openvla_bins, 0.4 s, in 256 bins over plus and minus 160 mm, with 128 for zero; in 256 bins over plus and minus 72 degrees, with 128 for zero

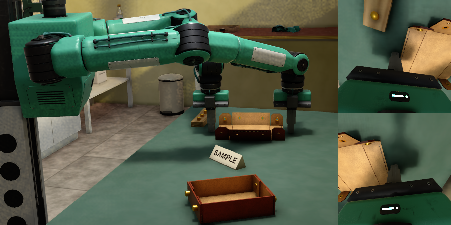R 386 50 1629, 3 97 26, 99 2 -17, 0. L 139 49 1671, 5 96 27, 98 0 -17, 0. Base. Camera 503, -4 -96 -26

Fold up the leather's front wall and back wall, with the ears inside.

128 132 129 128 128 128 0 128 131 129 128 128 128 0 128 128 128
